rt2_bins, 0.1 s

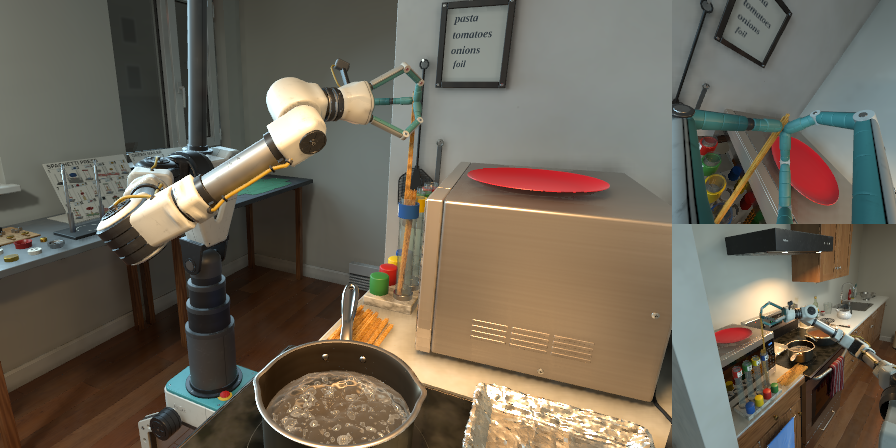R 722 -104 1379, 61 79 5, 79 -61 3, 3, tips 0 -9 163, 2 5 167, -7 6 166. Base. Camera 949 -994 1384, -41 86 -29, 90 44 2

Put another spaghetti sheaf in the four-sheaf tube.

0 128 128 117 128 128 120 255 128 128 128 128 128 128 128 128 128 128 128 128
